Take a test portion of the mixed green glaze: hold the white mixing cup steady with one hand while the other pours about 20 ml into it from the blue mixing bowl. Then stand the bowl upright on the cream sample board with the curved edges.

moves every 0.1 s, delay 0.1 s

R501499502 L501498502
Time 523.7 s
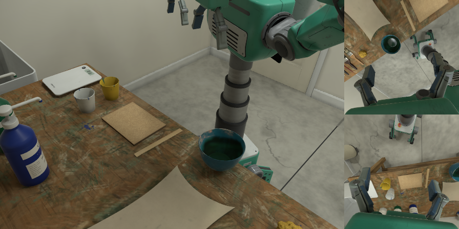C539 R506590500500600500536500407116e507516584 L524572416500600500463500593116e601542392

B502497502
B506488508
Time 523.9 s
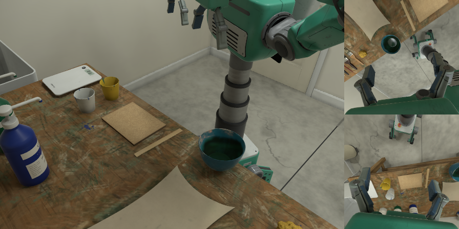C539 R506590500500600500536500407116e507516584 L524572416500600500463500593116e601542392

B513477517
R497499505 B520465525
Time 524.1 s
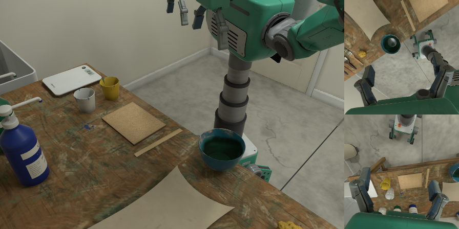C539 R504590500500600501539501408116e502516586 L524573416500600501461499592116e600542396

B526456531
B530449536
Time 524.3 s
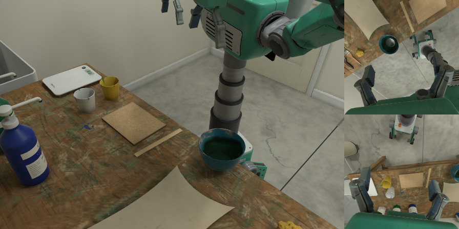C539 R497590504500600500543500410116e491515589 L520572421500600501457499590116e597541404

B532446540
B534444542
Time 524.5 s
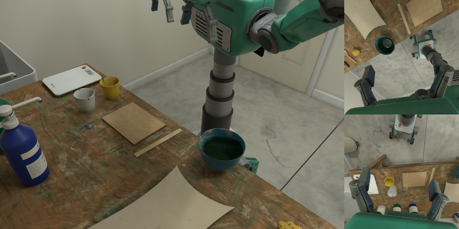C539 R487590509500600500548500412116e478515593 L515572428500600500452500588116e594541413

B533446541
B531450538
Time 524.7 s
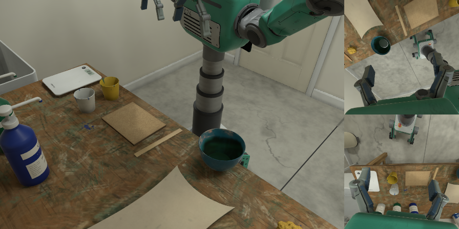C539 R478590512500600500553500415116e464516594 L511572433500600500447500585116e591542422

B527456533
B522463527
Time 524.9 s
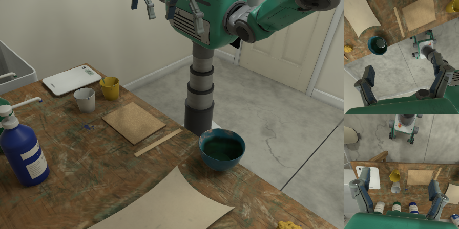C539 R470590514500600500557500418116e453516594 L507572436500600500442500582116e589543429

B516473520
L504499499 B509484511
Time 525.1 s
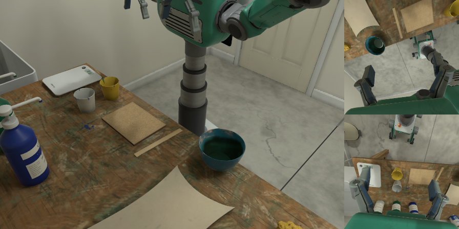C539 R465590515501600500560500420116e446516594 L505572438500600500440500580116e587543434

hold
hold
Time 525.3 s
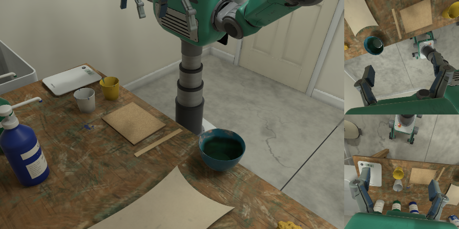C539 R464590515501600500560499420116e444516594 L504572439501600500439500579116e586543435

hold
hold
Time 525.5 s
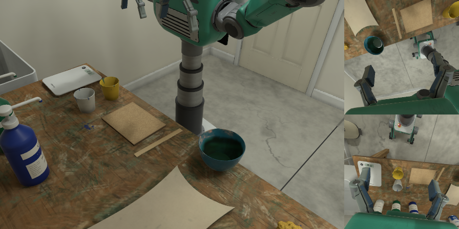C539 R466590514500600500560500420116e445516593 L506572437500600500439500579116e587543435

hold
hold
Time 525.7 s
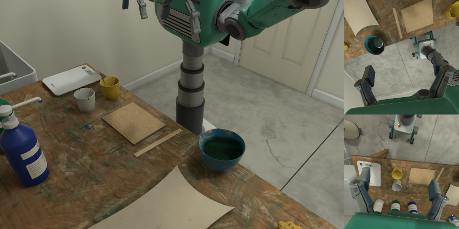C539 R466590513500600500560500420116e444516594 L506572437500600501439500580116e586543435

hold
hold
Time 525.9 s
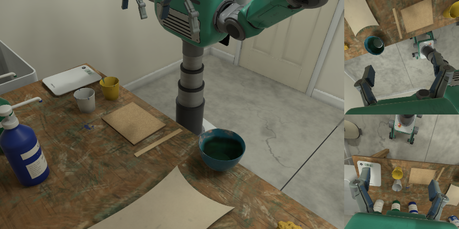C539 R465590514500600500560500420116e444516595 L505572438500600500439500580116e586542435

hold
hold
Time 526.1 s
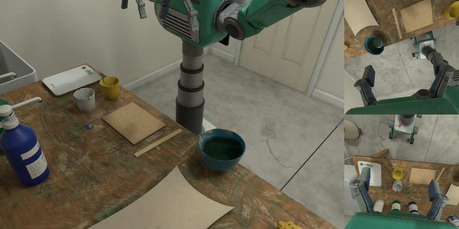C539 R465590514500600500560500420116e444516595 L505572438500600500439500580116e586542435

R493503498500504496474 L506504496500499501460
R486507496499508493500 L513509490501498501460
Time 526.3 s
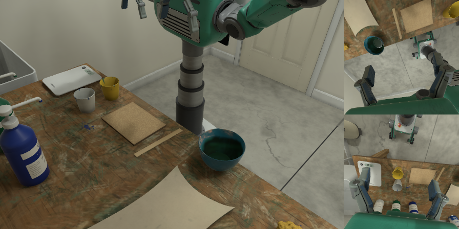C539 R464590514502600500559499419116e443516594 L506573437500600500439500579116e587543435

R478511493499511489500 L517514485501497501460
R475512491499513488500 L520517483501497502460
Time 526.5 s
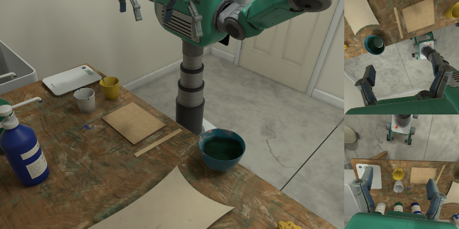C539 R460593512509600499552494415090e438518594 L509576434499600501437498578094e590547433

R473514491499514487500 L522519481502496502460
R474514491499514486500 L524519480502496502466
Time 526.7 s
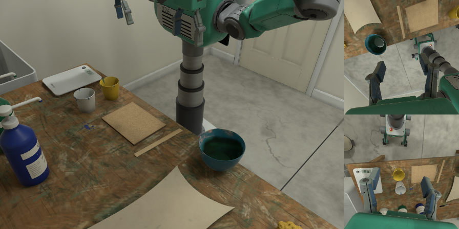C539 R455595511516599498545491411090e435520594 L513579431497600502436497577076e593550432

R473514491498514486500e468524498 L525520479502496502500
R473513491498514487500e469525499 L524520479501496502500
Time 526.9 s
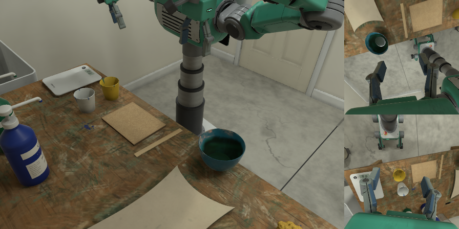C539 R449599508528596494532485406090e426527594 L519585424495600504433494574056e601560430

R473513491498514487500 L524520479501495502500
R473513491499514486500 L524520480501496501500
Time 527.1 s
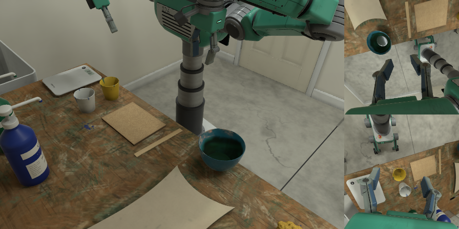C539 R443602506536593489520481404090e420532595 L524590420493600505431492572042e605566430

R473513491499514486500 L525521479502496501500
R472514490499514487500 L524520479502496502500
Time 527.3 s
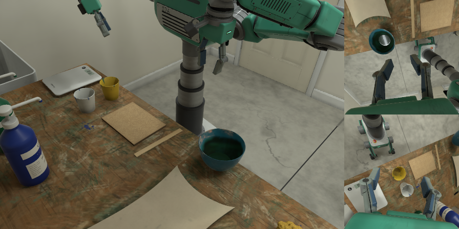C539 R438604504542589486511479403090e417534595 L528593416493600506430490571042e607570429

R473514490498514487500 L525521479502495502500
R473513491498514487500 L525520479501495502500
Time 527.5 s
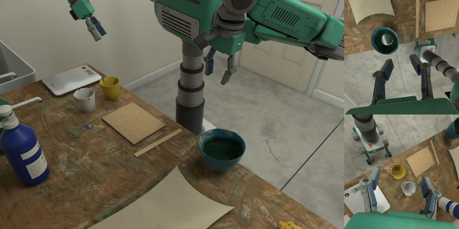C539 R431608501551584479496478403090e410542595 L534599410490599508427487567042e612581430

R473513491498514486500 L524520479501496502500
R472513490499515486500 L524520479501496501500
